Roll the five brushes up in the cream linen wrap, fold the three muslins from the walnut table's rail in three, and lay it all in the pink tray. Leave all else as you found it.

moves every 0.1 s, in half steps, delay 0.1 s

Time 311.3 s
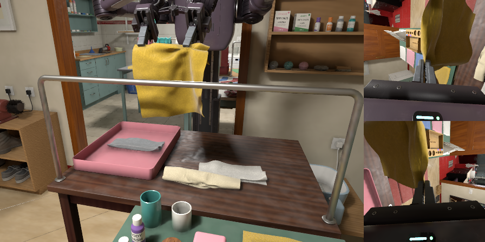C521 R468516440491561422485421440003e417480542 L501516432470561426515579560003e593451497

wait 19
R500502496 L500502496
R497504486 L498506489501498498500
R493508478 L495512479
R492510471502502501500 L491516473
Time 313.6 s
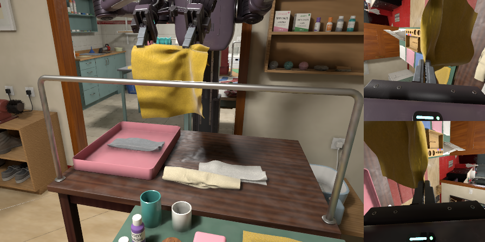C521 R468516437491561422485421440003e417481542 L501517430472561426515579560003e592452497

R487512465 L490516470503500499500
R486508465502502501500 L489512468503500499500
R485504466504500500500 L487510467503498499500
R485502466504500500500 L484506468504498500500
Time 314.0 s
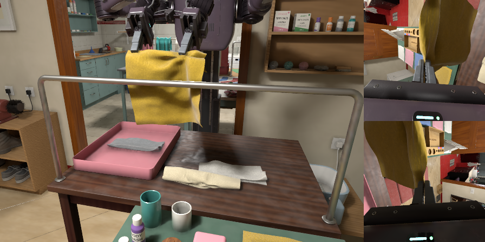C521 R464519429490563423485423438003e420481539 L498521422473563428516577562003e587455495

R485502466504500500500 L482502468504500500500
R482506468504500500500 L483502466504502500500e459512495
R485510466505500498500 L485506466504500500500e456512496
R487514467505500498500 L487512467504500500500
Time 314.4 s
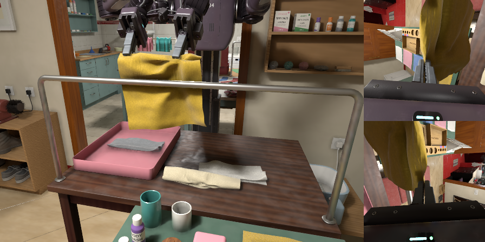C521 R460521421490567426484426435003e424481535 L494522413473566430516575565003e580457494

R489520472504500500500 L490518469505500498500
R493524474504500500500 L492520471507500498500
R494528476507500498500 L492524476507500498500
R494530481507500498500 L495528479507500498500
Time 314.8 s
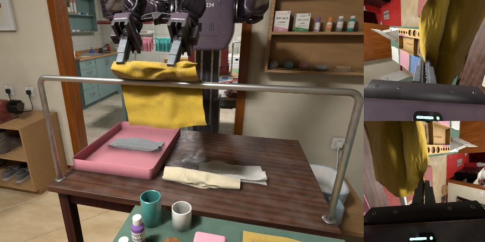C521 R458526414491570429483429432003e429481531 L491526406474570434517571568003e572461493

R497528486504500500500 L497528484504500500500
R499524491504500500500 L499524491504500500500
R501518498 L500516496
R500510500503500499510 L503510499503500499510
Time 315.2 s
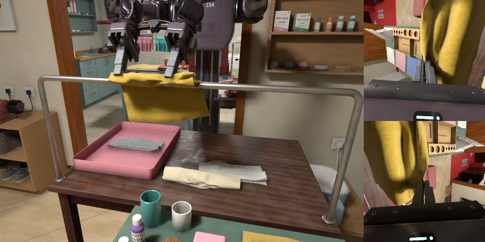C521 R457532410492573432483432429003e434483528 L490533402475573437518568571003e566466493

R500504500503500499507 L502504501503500499506
R502500501500500500512 L502500501500500500511
hold
R501498503
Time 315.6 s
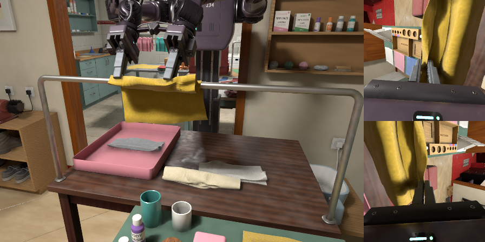C521 R456534409492574433482433428004e435483527 L489534401475574438518567572013e564468493

R501496503 L504496501
R503494503 L503494503
R503488508 L503490508
R503482514 L506482513500500500503
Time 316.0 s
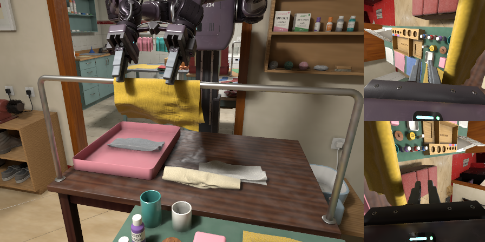C521 R456533409492574433482433428015e435483527 L489533401475574438518567572014e564468493

R503472520 L510472519
R505460527500502500506 L512460526500500500503
R507450533 L514450531
R506450530e493474506 L515450529e514470508
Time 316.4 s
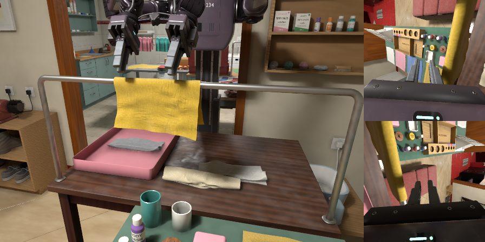C521 R457526414492574433482433428015e432481529 L491526405475574437518567572020e568464493

R504466519 L510468519
hold
hold
R502502501
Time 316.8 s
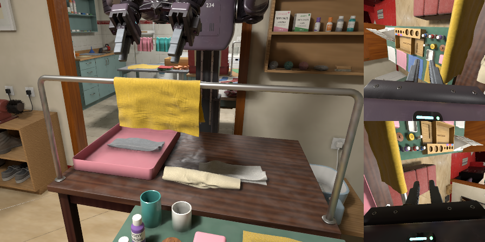C521 R457520417492574433482433428021e430478530 L492521408475574438518567572020e571458494

hold
hold
hold
hold
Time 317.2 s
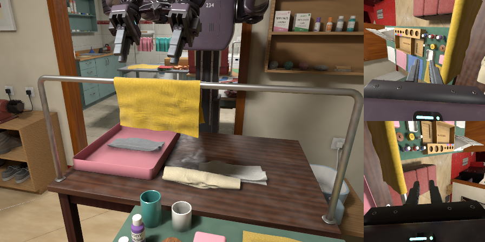C521 R457521416492574433482433428021e430478530 L492521408475574438518567572020e571458494

hold
hold
hold
hold
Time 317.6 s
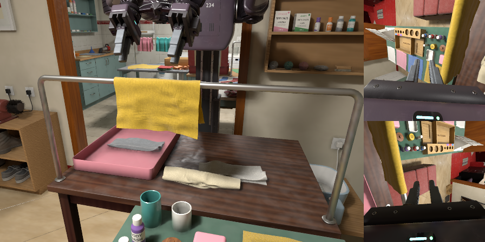C521 R457521416492574433482433428021e430478530 L492521408475574438518567572020e571458494

hold
hold
hold
hold
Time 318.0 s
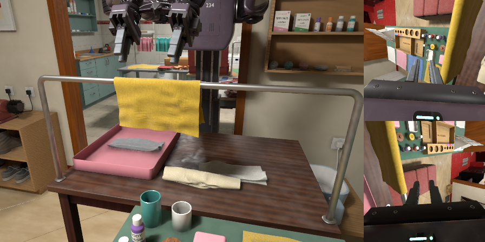C521 R457521417492574433482433428021e430478530 L492521408475574438518567572020e571458494

L504500501
hold
hold
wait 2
R502496522500500496500 L514496520502498505500
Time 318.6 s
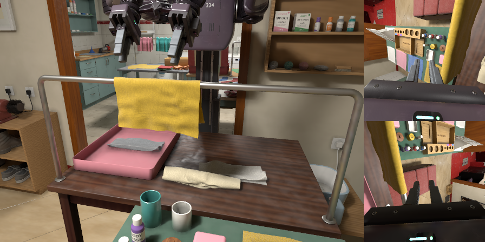C521 R457521416492574433482433428021e430478530 L492521408475574438518567572020e571459494

R502492546498500489500 L526494538504498512500
R501492565496500481500 L538492553506500519500
R501494575497500475500 L546492565507500522500
R497502570496500471500 L548500559509500527500
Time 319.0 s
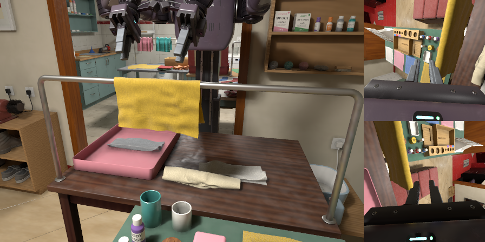C521 R457520425498573432476433429021e422480537 L497521414469573439512566574020e583458494

R493510557497500469500 L545510545511500532500e597526509
R490522543496500464500 L544520531513500533500
R487528534495500462500 L541526522514500535500
R486528531494502464500 L538528519514500535500
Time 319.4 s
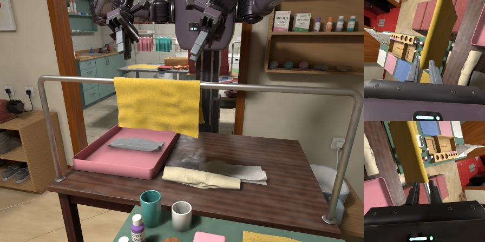C521 R456522438515570430460439431021e410487551 L507522425453569445497561579020e606462496

R488526532494502464500 L540526519513500535500
R487526534494500464500 L540522519512500537500
R487526534494500464500 L540522519512500537500
R487526529494500464500 L537524516513500535500
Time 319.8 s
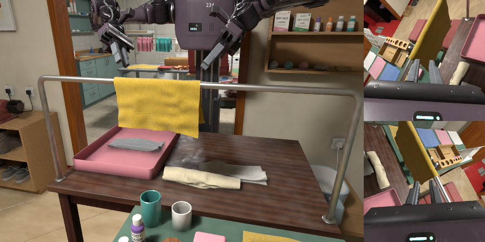C521 R452529444532560427444450434021e404495566 L515528428436559451481550585020e624474502

R486528520494500464500 L533528510513500535500e538536525
R488532508494500464500 L523530500512500537500e520536516
R491536496494502464500e503528508 L516534491512498537500e506540507
R491538490496502464500 L510536485513498535500
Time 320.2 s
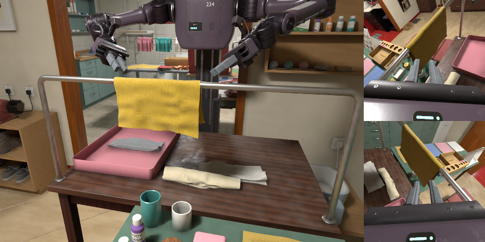C521 R450535448547546425432465436021e402499576 L522534430422544456469535589020e633482509

R492534486494500464500 L508532479512500537500
R494538487494500464500 L505534481512500537500
R492534486494502464500 L506534483513500535500
R493528489495502468500 L506528485510500530500
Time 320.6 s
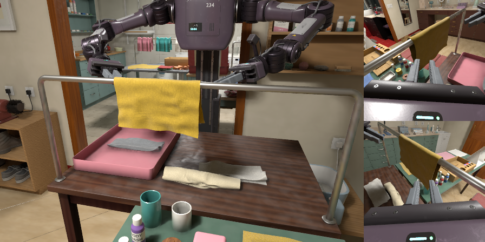C521 R448544445557528423424484437021e404507575 L524543426412525459462516591020e631493508

R495524492497502475500 L507522488508498524500
R496516494496502481500 L505514493506498519500
R497510497498500489500 L504510495504500512500
R500504500 L503504499502500505500
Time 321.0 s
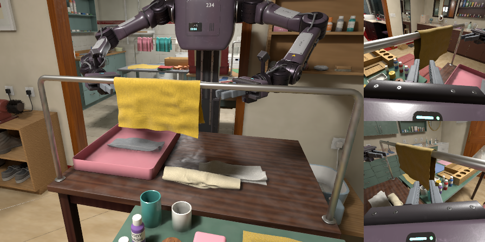C521 R446550442561514422421498439021e408515573 L525548422409511460459502591020e627502507

R502500501499500497500
R501498503
hold
hold
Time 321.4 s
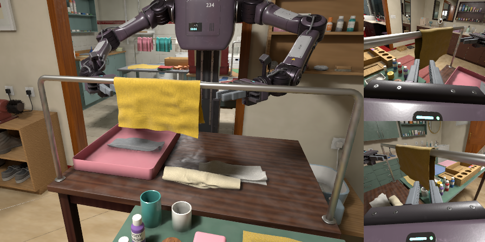C521 R446551442561512422421500438021e409516572 L525549422409509460460500591020e626503507

hold
L499498502
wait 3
R503498499 L496498500499500502500
R507500494 L491498496
R509502488500498500500 L485498494
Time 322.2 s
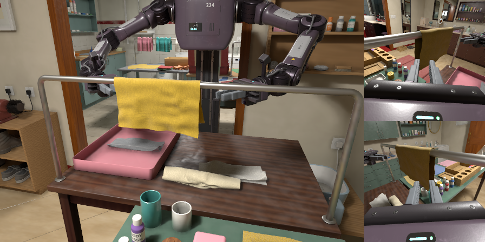C521 R446550442561512422421500439021e409516572 L525549422409508460459500591020e626504507

R510500485500496500500 L484498492499502502500
R512500481500496500500 L480498490
R513502482500496500500 L480498490499502502500
R515500482500496500500 L478496490499502502500
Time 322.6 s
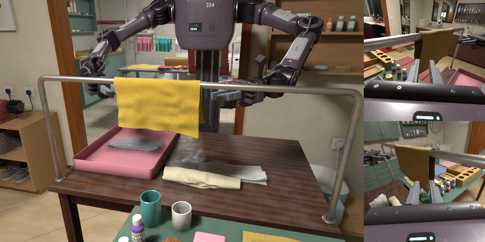C521 R448551438563512423423500437021e411517567 L521549419408507461460500592020e622505505

R512502481 L478498490
R512502481499496502500 L478498492499502502500
R513502482 L478498492
R513500482500498500500 L478500490
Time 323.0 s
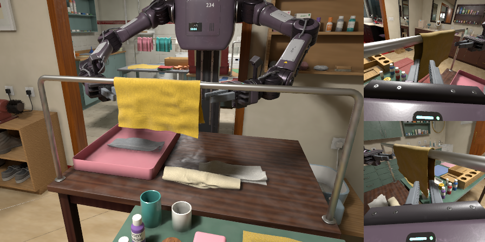C521 R451552433565512425425499434021e414517561 L516549416408506462462500592020e617507502

R517500483 L478498492499502502500
R521498484500498500500 L476496495e465504485
R522498487 L475498497
R519498490 L477496498
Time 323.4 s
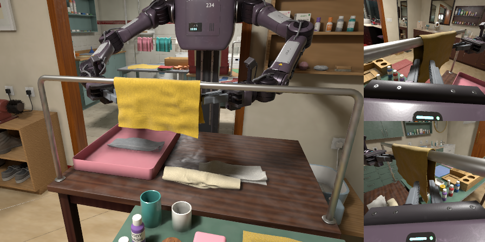C521 R454553428566512426426499433021e417517556 L510549414407505463463500593020e611508500

R515498493 L483496500
R512496496 L489496502
R509496499 L492498503
R504498501
